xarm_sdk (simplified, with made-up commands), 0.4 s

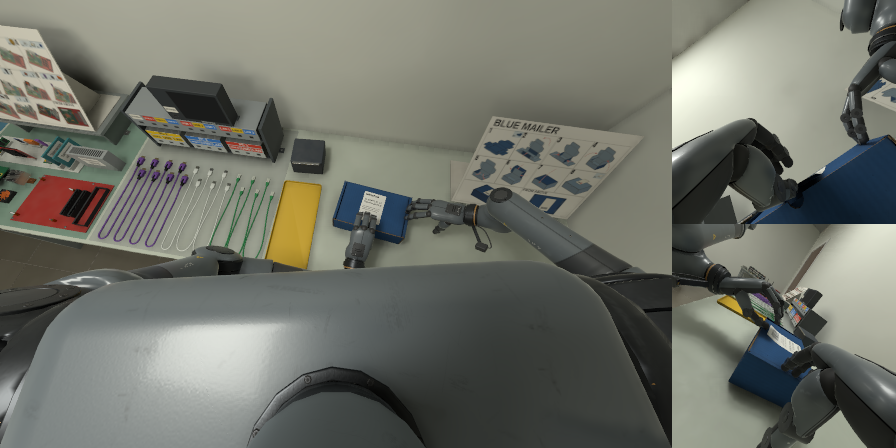R 367 -304 872, 9 27 -96, 47 83 28, 96, tips 17 -11 123, 28 100 125, 6 104 125, -18 104 121. L 367 -122 903, 84 -27 -47, -46 11 -88, 15, tips 17 -31 123, 25 -63 125, 6 -63 125, -14 -63 121. Base. Head -3 69. Camera 104 -2 1568, 36 -2 -93, -5 -100 0
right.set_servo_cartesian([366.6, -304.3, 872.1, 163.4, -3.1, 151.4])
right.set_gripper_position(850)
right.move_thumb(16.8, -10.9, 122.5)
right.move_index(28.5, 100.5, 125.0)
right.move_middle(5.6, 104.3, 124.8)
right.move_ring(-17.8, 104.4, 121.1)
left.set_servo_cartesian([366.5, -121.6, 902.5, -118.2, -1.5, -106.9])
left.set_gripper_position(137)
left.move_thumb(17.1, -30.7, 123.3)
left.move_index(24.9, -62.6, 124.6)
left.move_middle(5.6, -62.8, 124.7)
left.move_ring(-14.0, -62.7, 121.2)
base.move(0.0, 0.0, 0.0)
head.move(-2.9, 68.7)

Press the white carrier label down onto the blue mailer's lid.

right.set_servo_cartesian([364.1, -307.4, 862.9, 165.6, -3.4, 151.4])
right.set_gripper_position(721)
right.move_thumb(16.9, -10.9, 122.7)
right.move_index(27.5, 88.7, 127.0)
right.move_middle(5.6, 103.2, 125.8)
right.move_ring(-17.8, 104.2, 121.2)
left.set_servo_cartesian([342.0, -113.7, 929.6, -118.2, -1.5, -106.8])
left.set_gripper_position(135)
left.move_thumb(17.3, -30.6, 123.3)
left.move_index(25.1, -62.1, 124.6)
left.move_middle(5.6, -62.5, 124.8)
left.move_ring(-14.2, -62.4, 120.8)
